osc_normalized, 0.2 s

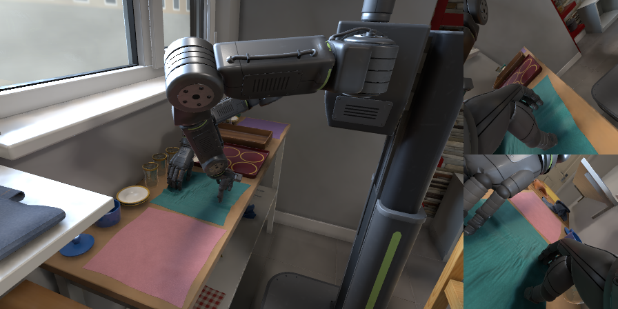R 521 83 23, 5 3 -100, 0 100 3, 52, tips 12 7 105, 17 72 106, 3 71 105, -11 72 102, -23 74 92. L 374 87 23, 5 -4 -100, 1 100 -4, 54, tips 13 -6 104, 18 -72 105, 3 -72 105, -11 -73 102, -23 -75 92. Base. Camera 125 792 514, 28 -86 -43, -94 -33 5

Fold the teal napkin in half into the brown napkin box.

[0.003, 0.005, -0.019, 0.000, 0.000, 0.000, -0.29, 0.000, 0.000, 0.000, 0.000, 0.000, 0.000, 0.000, 0.000, 0.000, 0.000, 0.000, 0.000, 0.000, 0.000, 0.000, -0.002, 0.005, -0.022, 0.000, 0.000, 0.000, -0.33, 0.000, 0.000, 0.000, 0.000, 0.000, 0.000, 0.000, 0.000, 0.000, 0.000, 0.000, 0.000, 0.000, 0.000, 0.000, 0.000, 0.000, 0.000]
